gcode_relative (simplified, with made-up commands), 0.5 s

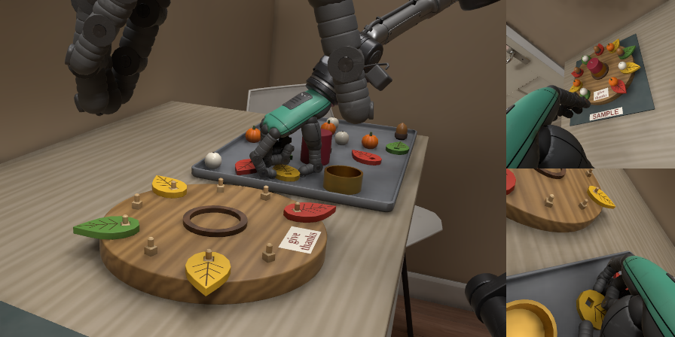R 402 -250 1, -1 0 -100, 91 41 -1, 22, tips 16 20 107, 17 72 107, 6 43 72, -10 40 64, -21 39 58. L 440 269 232, 0 0 -100, -100 0 0, 96, tips 15 12 123, 21 -106 124, 4 -106 125, -13 -107 122, -28 -104 102. Base. Camera 416 530 282, 4 -95 -32, -100 -7 6

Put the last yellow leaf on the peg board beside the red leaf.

T1 G91 G1 X30.9 Y22.1 Z31.0 A0.1 B0.0 C-9.0 S7.5
T1 M100 (thumb) 0.3 4.5 -0.9
T1 M100 (index) 0.7 -3.2 -0.4
T1 M100 (middle) 0.0 0.1 -4.5
T1 M100 (ring) 0.1 0.0 -3.2
T1 M100 (little) -0.3 -0.3 -2.7
